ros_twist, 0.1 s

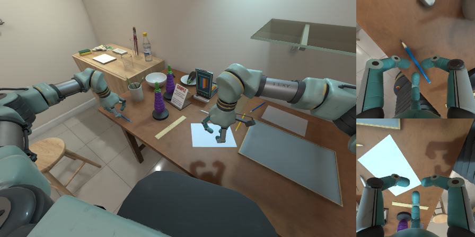R 458 -26 115, -2 -1 -100, -73 68 1, 27, tips 0 -22 133, 19 11 133, -19 11 132. L 526 508 24, 17 -6 -98, 93 -30 18, 27, tips 0 22 133, 19 -11 133, -18 -11 133. Base. Head 17 46. Camera 103 26 547, 66 20 -72, 29 -96 0

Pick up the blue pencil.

right_twist: {linear: {x: 0.000, y: 0.000, z: 0.000}, angular: {x: 0.00, y: 0.00, z: 0.00}}
right_gripper: {position: 0.027}
right_thumb: {thumb_x: 0.000, thumb_y: 0.000, thumb_z: 0.000}
right_index: {index_x: 0.000, index_y: 0.000, index_z: 0.000}
right_middle: {middle_x: 0.000, middle_y: 0.000, middle_z: 0.000}
left_twist: {linear: {x: 0.003, y: 0.009, z: -0.041}, angular: {x: 0.00, y: 0.00, z: 0.00}}
left_gripper: {position: 0.027}
left_thumb: {thumb_x: 0.000, thumb_y: 0.000, thumb_z: 0.000}
left_index: {index_x: 0.000, index_y: 0.000, index_z: 0.000}
left_middle: {middle_x: 0.000, middle_y: 0.000, middle_z: 0.000}
cmd_vel: {linear: {x: 0.000, y: 0.000}, angular: {z: 0.00}}
head: {pan: 0.00, tilt: 0.00}
